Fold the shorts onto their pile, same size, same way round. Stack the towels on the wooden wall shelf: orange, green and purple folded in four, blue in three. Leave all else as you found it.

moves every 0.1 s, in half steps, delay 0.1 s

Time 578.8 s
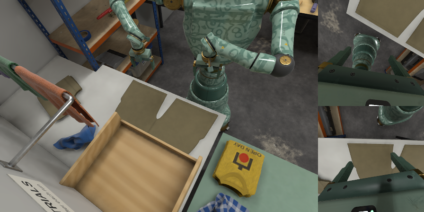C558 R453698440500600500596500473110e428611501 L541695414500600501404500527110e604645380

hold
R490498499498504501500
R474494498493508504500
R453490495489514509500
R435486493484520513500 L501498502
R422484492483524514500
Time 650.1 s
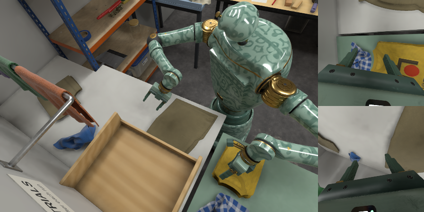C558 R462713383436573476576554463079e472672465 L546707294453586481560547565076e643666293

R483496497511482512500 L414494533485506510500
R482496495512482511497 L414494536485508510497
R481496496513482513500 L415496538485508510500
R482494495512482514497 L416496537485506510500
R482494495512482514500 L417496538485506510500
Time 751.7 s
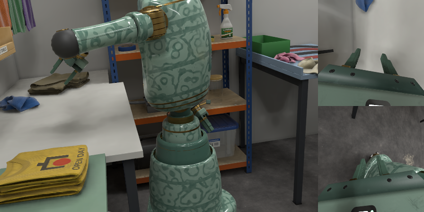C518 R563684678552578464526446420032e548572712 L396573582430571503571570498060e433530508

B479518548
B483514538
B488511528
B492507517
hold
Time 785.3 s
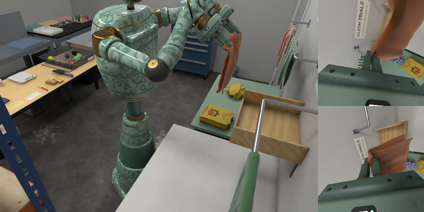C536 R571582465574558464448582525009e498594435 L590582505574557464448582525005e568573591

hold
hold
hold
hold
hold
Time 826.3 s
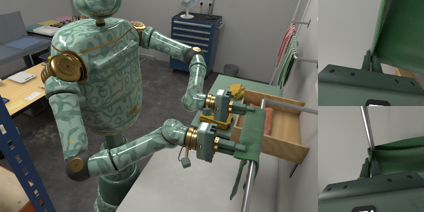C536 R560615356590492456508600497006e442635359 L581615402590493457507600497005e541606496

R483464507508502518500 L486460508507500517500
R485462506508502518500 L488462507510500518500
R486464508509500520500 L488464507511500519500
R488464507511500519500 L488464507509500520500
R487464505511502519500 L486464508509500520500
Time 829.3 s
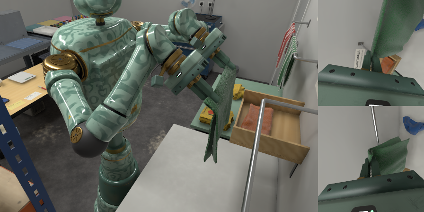C536 R537582367574557464448582525006e457600350 L559582412574557464449582525005e542578495

hold
hold
hold
hold
hold
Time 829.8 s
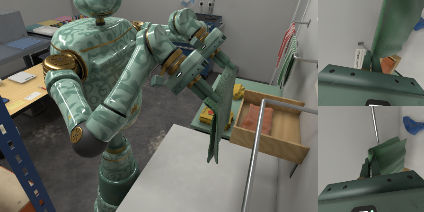C536 R537582367574557464448582525006e457600350 L559582412574557464449582525005e542578495

hold
hold
hold
hold
hold
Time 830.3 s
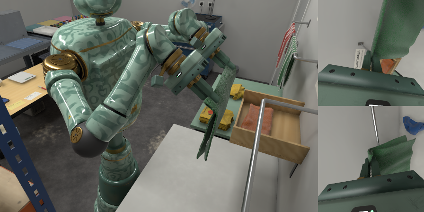C536 R537582367574557464448582525006e457600350 L559582412574557464449582525005e542578495

hold
hold
hold
hold
hold
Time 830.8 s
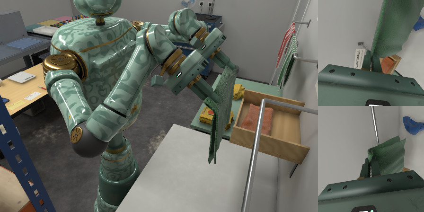C536 R537582367574557464448582525006e457600350 L559582412574557464449582525005e542578495

hold
hold
hold
hold
hold
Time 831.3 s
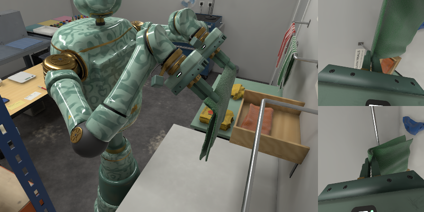C536 R537582367574557464448582525006e457600350 L559582413574557464449582525005e542578495

hold
hold
hold
hold
hold
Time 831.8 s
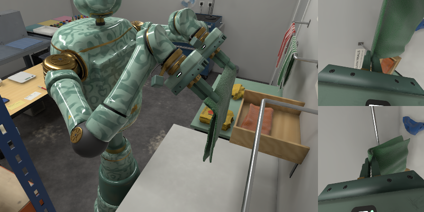C536 R537582367574557464448582525006e457600350 L559582413574557464449582525005e542578495

hold
hold
hold
hold
hold
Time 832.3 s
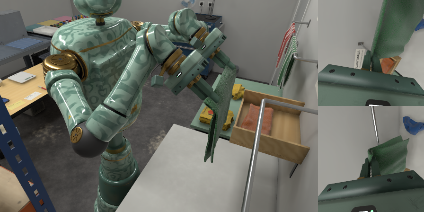C536 R537582367574557464448582525006e457600350 L559582413574557464449582525005e542578495

hold
hold
hold
hold
hold
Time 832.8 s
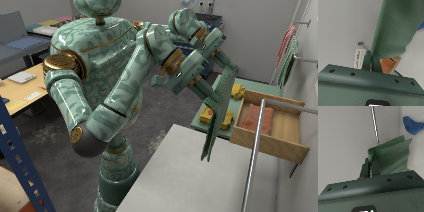C536 R537582367574557464448582525006e457600350 L559582413574557464449582525005e542578495

B500501500
B499505500
B498512500
B497520500
B496528500
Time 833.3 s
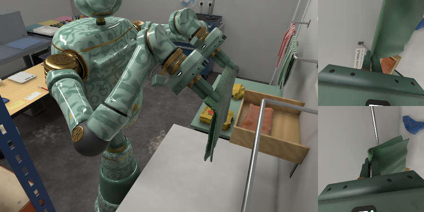C536 R538582369574557464448582525006e458600353 L559582415574557464449582525005e542578497

B495535500
B495540500
B494545500
B493549500
B492552500
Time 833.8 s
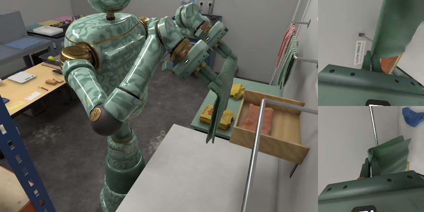C536 R544582389574557464448582525006e464600370 L566582435574557464449582525005e548578515

B492554500
B493554500
B493553500
B493551500
L499500498 B493548500
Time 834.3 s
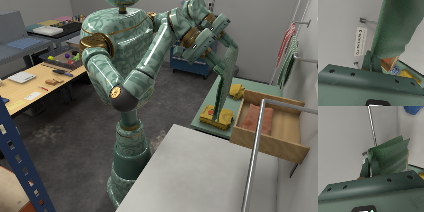C536 R553582416574557464448582525006e472600397 L575582462574557464449582525005e557578541

B494543500
B494538500
B495532500
B497525500
B498517500
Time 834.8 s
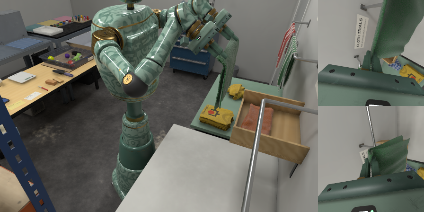C536 R559582436574557464448582525006e479600418 L581582482574557464449582525005e564578562

B499509500
hold
hold
hold
hold
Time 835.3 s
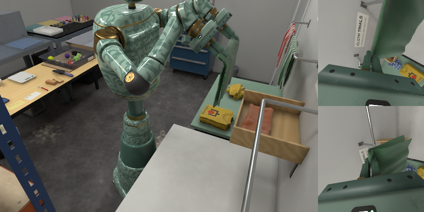C536 R560582439574557464448582525006e481600422 L582582484574557464449582525005e565578567

hold
hold
hold
hold
hold
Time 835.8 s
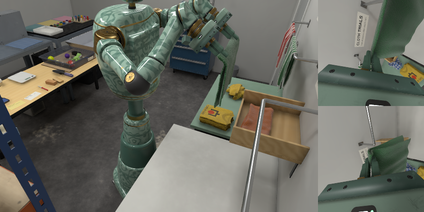C536 R560582439574557464448582525006e481600422 L582582484574557464449582525005e565578567

hold
hold
hold
hold
hold
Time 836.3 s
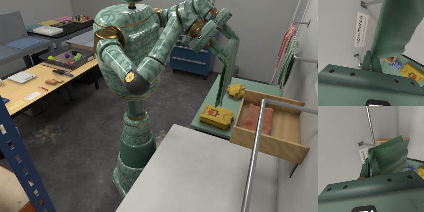C536 R560582439574557464448582525006e481600422 L582582484574557464449582525005e565578567

hold
hold
hold
hold
R507504508 L507504508
R515508519 L515508519
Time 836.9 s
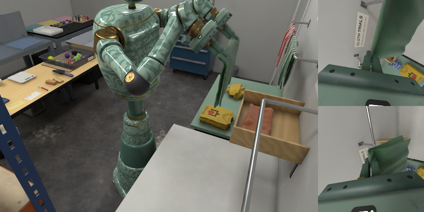C536 R560582439574557464448582525006e481600422 L582582484574557464449582525005e565578567

R526516531 L528516530
R534520536 L535522535
R538526536 L538526536
R539528533 L539526533
R540530531 L540530531
